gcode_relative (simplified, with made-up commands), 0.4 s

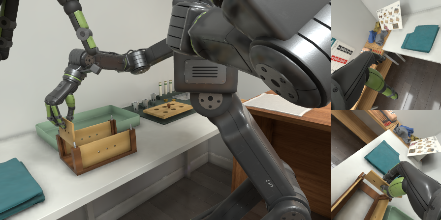R 462 131 916, -2 1 -100, 45 89 0, 3, tips 15 35 124, 22 53 126, 4 53 124, -13 48 122, -27 50 110. L 203 481 1174, -1 0 -100, -94 -34 1, 96, tips 15 12 123, 21 -106 124, 4 -106 125, -13 -107 122, -28 -104 102. Base. Camera -26 768 1192, 22 -92 -31, -97 -22 -3

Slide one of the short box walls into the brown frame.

T1 G91 G1 X0.2 Y1.0 Z-38.3 A0.0 B0.0 C0.0 S0.0
